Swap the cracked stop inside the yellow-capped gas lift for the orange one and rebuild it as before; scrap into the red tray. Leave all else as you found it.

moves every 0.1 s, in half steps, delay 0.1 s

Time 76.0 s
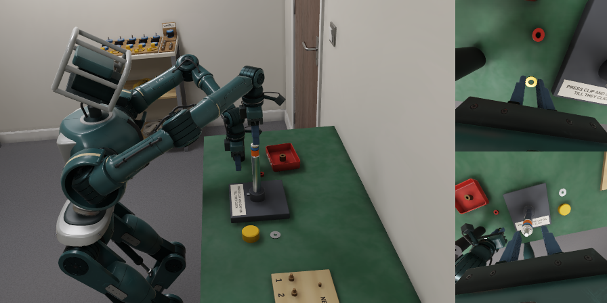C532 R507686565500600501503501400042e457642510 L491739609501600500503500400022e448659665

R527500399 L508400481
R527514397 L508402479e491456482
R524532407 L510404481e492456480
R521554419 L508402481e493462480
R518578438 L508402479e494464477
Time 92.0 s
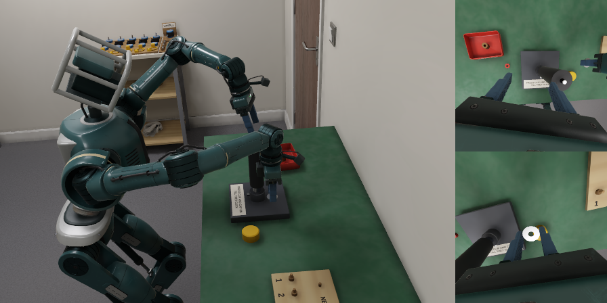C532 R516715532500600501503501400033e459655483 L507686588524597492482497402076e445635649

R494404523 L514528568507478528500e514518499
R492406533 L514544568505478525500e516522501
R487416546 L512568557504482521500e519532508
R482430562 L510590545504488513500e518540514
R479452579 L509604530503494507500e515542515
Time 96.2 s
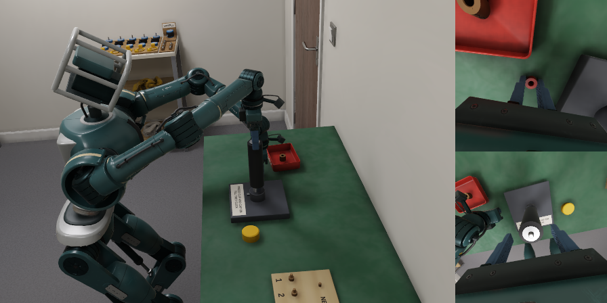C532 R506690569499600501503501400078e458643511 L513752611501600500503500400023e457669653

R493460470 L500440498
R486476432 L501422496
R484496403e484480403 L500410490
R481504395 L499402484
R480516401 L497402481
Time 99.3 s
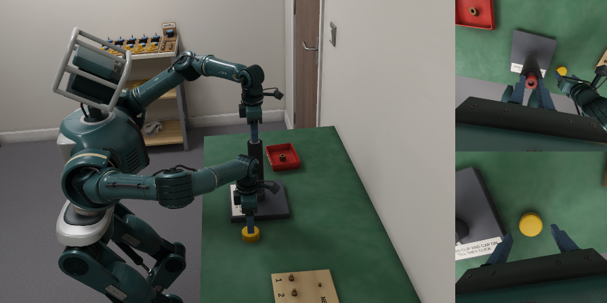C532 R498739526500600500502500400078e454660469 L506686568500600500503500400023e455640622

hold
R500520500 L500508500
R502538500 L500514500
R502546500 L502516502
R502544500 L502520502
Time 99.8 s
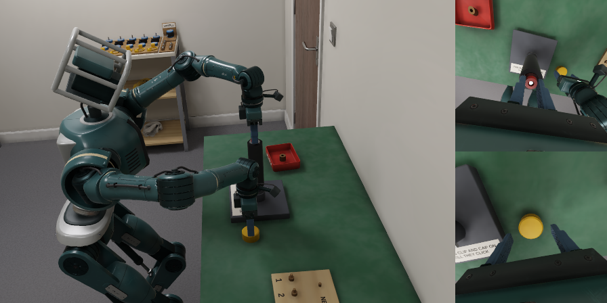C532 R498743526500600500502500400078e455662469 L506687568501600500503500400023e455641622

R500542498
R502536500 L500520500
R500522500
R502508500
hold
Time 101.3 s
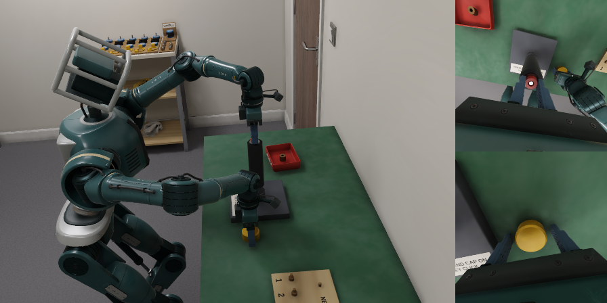C532 R498753526500600500502500400078e457667470 L506688568500600500503500400023e455641622

hold
hold
R500502500500500500460 L502492500500500498521
R500502500500500500460
R500502500500500500460
R500500500500500500460
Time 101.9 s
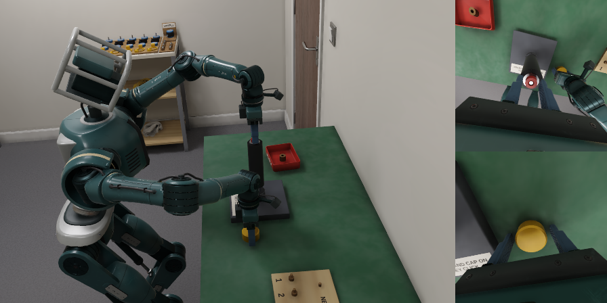C532 R498753526500600500502500400069e457667470 L506687568501600500503500400038e455641622

R500500500500500500460
R500500500500500500490
R500486500500500500490 L500488500
R500464500500500500490 L500464500
R500438502 L495446515
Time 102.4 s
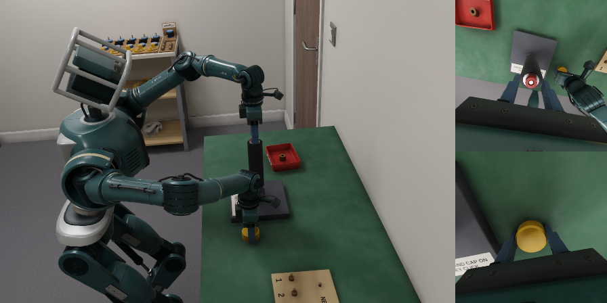C532 R498752526500600500502500400055e457667470 L506686568501600500503500400044e455640622

R501418506e488458498 L488442541
R502406511e489452504 L483456570e479472557
R503400517e490454510 L479476592e474476585
R505398519e492456513 L476492603e471486598
R504398521 L476496603500500502500e470496594
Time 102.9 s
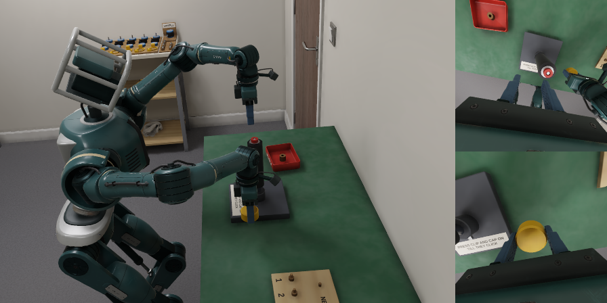C532 R499730528500600501502501400055e454656470 L503674582501600500503500400044e450634633

R504396521 L474496603e465500591
R505398519 L475496603e462504584
R504398521 L474496605e461508580
R504400523 L475496601e458510573
R506404532 L480496586
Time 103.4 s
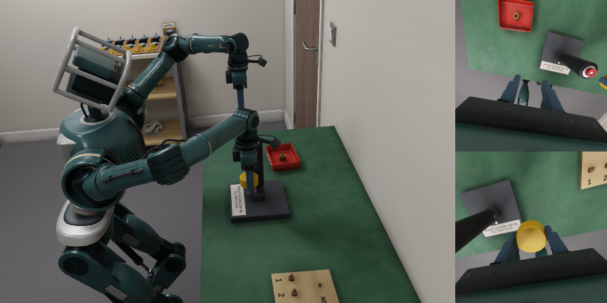C532 R500702533500600501503501400055e451645475 L496673610501600500503500400044e440635657

R509414549 L483496566
R514432568 L490498543
R516456587 L497500518
R519476595
R520490599e515500607
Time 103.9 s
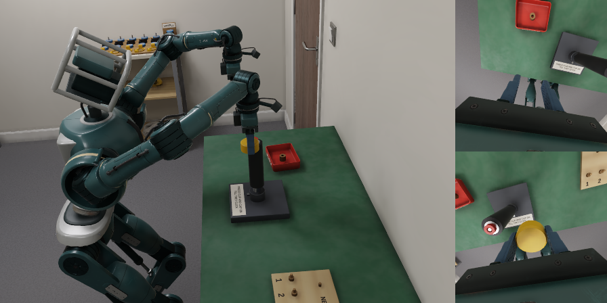C532 R502681549499600500503500400055e454638492 L492672626501600500503500400044e433637668

R516498587500502498500
R512500565
R508500542
hold
R502500502
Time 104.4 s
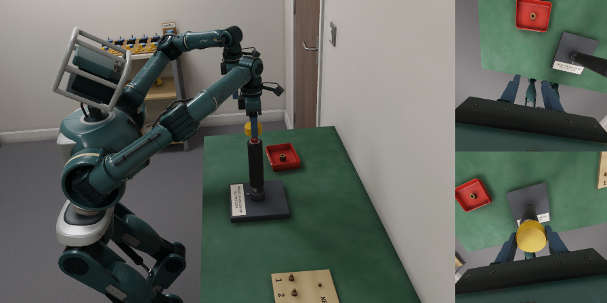C532 R506680569499600500502500400055e456640515 L492672626501600500503500400044e433637668

hold
hold
R500510500498500498500
R498520500499500494500
R496528497500500490500
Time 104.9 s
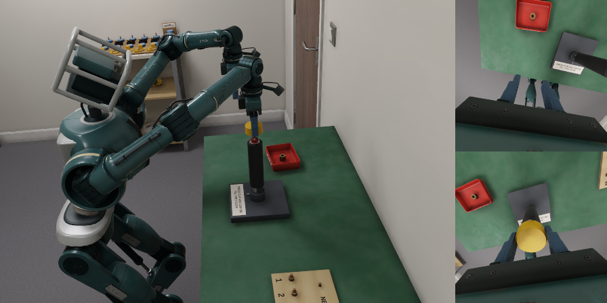C532 R506681570500600500502500400055e456640515 L492672625501600500503500400044e433637668

R496528497501498486500
R496526499501498486500
R496522501501500486500
R498516500
R500512500
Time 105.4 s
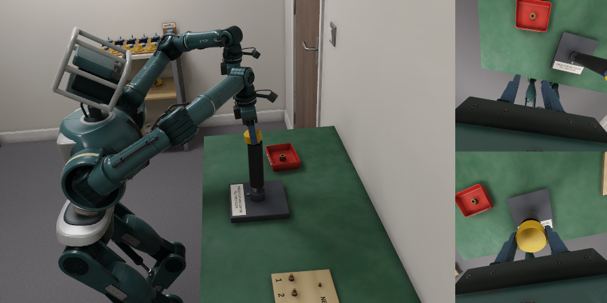C532 R505688569512599500503500400055e456638507 L492672625501600500503500400044e433637668

R504506501
R506502501
R508500500
R506502499
R504504501501500506500
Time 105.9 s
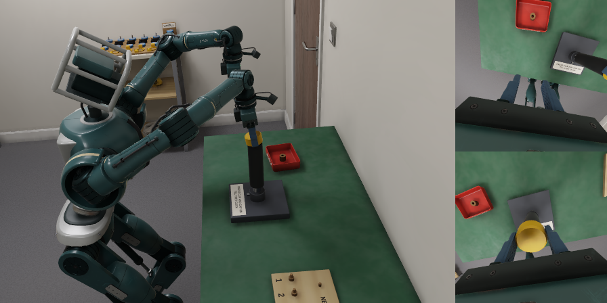C532 R506689569513599501503500400055e456639507 L492672625501600500503500400044e433637668

R502504500500500512500
R500504500499500514500
R500506500500500512500
R498504500500500510500
R498502500500500508500
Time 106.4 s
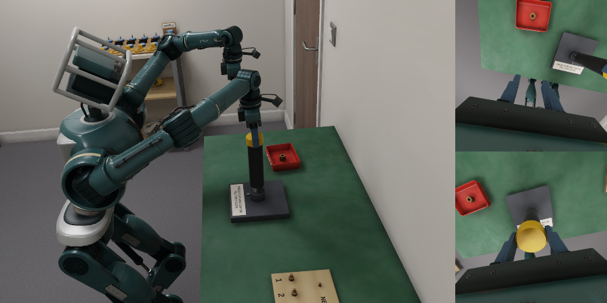C532 R506690569503600500503500400055e458642510 L492672625501600500503500400044e433637668

R498502502499500504500
hold
hold
hold
hold
hold
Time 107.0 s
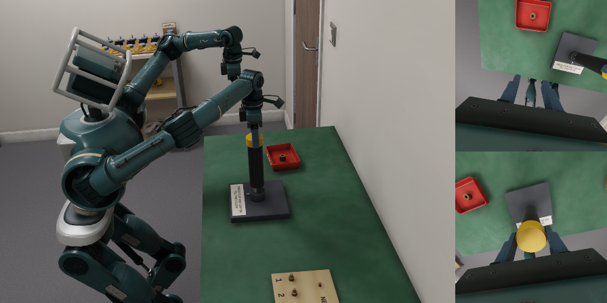C532 R506691569500600500503500400055e458643512 L492672625501600500503500400044e433637668

R498500500
hold
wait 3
R498504500
R498510500
R498516500
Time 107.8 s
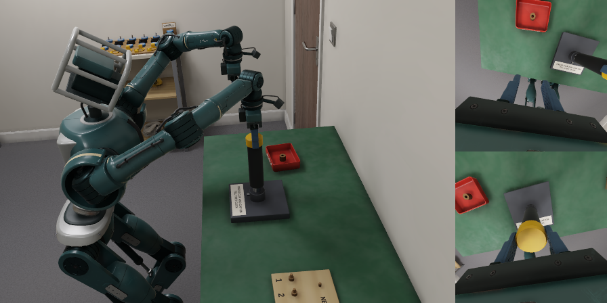C532 R506691569500600500503500400055e458643511 L492672625501600500503500400044e433637668

R498516500
R500522500
R500528500
hold
R498526500
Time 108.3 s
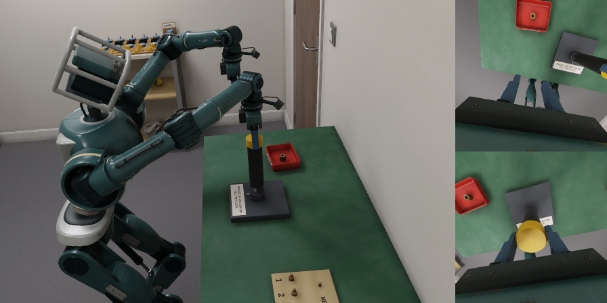C532 R506692569501600501502501400056e459644511 L492672625501600500503500400044e433637668

hold
hold
R498512500
R498502500
R498496500
R498494500
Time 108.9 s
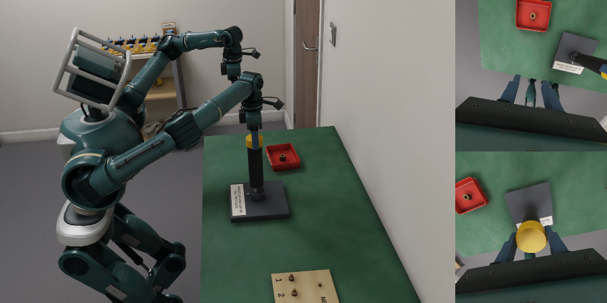C532 R506692569500600501502501400055e459644510 L492672626500600500503500400044e433637668

hold
hold
R498494500500500502523
hold
hold
hold
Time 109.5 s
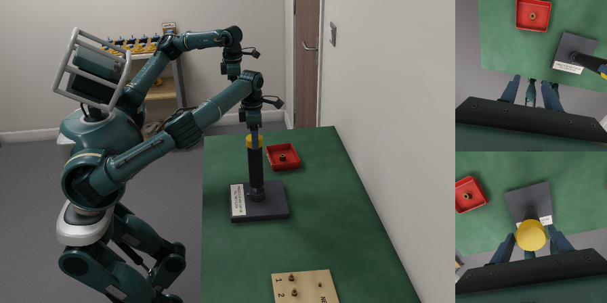C532 R505691569499600500503501400073e458644511 L492672625501600500503500400044e433637668

hold
hold
R500488500
R500466500
R500446498e485476515
R499434494
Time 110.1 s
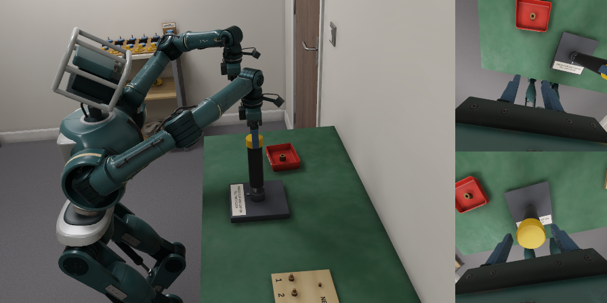C532 R506688569499600500503500400078e458643512 L492672625501600500503500400044e433637668

R495440473
R487462441
R483484415
R480492403
R480496403
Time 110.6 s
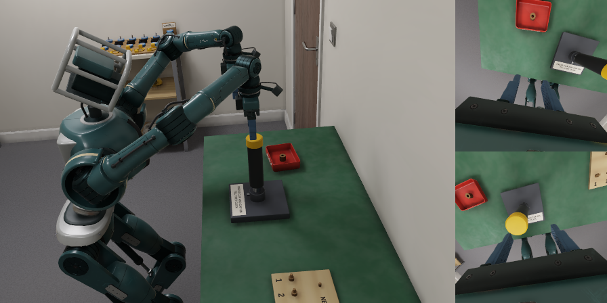C532 R503676558500600500503500400078e454636503 L492672625501600500503500400044e433637668

R480496403e472494411
R480496403e469496417
R480496403e468502419
R480496403e468508423
R481496407500500502500e466510433
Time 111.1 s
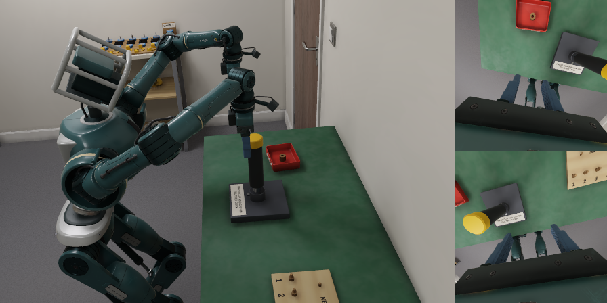C532 R498674531500600501503501400078e447635478 L492672625501600500503500400044e433637668

R483498419
R489498439
R493498462 L500500500
R497498485
R498500498
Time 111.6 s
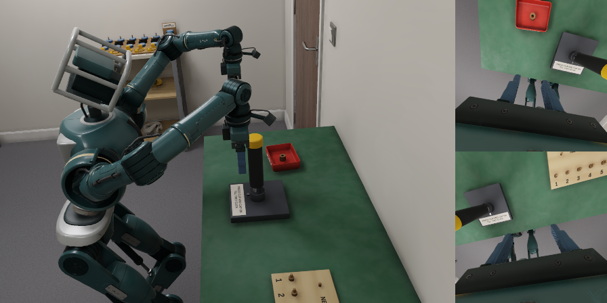C532 R494674512499600501503501400078e440638464 L492672625501600500503500400044e433637668

hold
hold
hold
hold
hold
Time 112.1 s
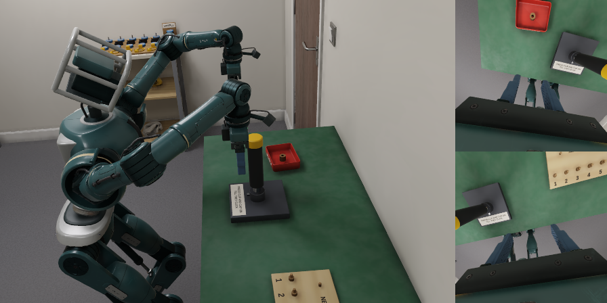C532 R494674512499600500503500400078e439638464 L492672625501600500503500400044e433637668

hold
hold
hold
hold
hold
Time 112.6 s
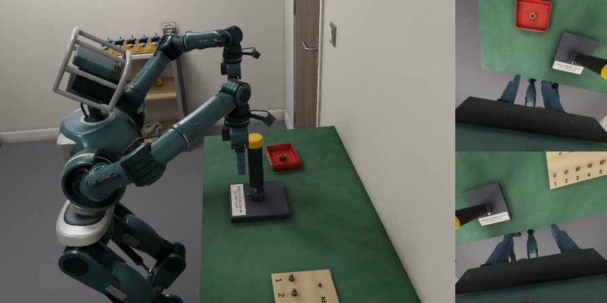C532 R494674512499600500503500400078e439638464 L492672625501600500503500400044e433637668

done
